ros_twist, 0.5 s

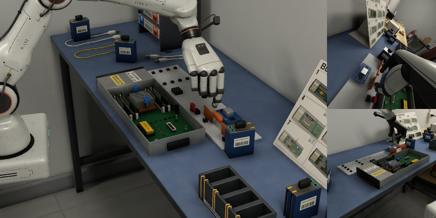R 708 -21 977, 2 -1 -100, 23 -97 1, 25, tips 21 34 176, 21 100 178, 9 61 105, -14 57 94, -30 55 85. Base. Camera 286 -1494 1805, 16 86 -49, 98 -19 -2

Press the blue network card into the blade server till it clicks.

twist: {linear: {x: 0.116, y: 0.015, z: -0.018}, angular: {x: 0.00, y: 0.05, z: 0.01}}
gripper: {position: 0.025}
thumb: {thumb_x: 0.000, thumb_y: 0.000, thumb_z: 0.000}
index: {index_x: 0.000, index_y: 0.000, index_z: 0.000}
middle: {middle_x: 0.000, middle_y: 0.000, middle_z: 0.000}
ring: {ring_x: 0.000, ring_y: 0.000, ring_z: 0.000}
little: {little_x: 0.000, little_y: 0.000, little_z: 0.000}
cmd_vel: {linear: {x: 0.000, y: 0.000}, angular: {z: 0.000}}
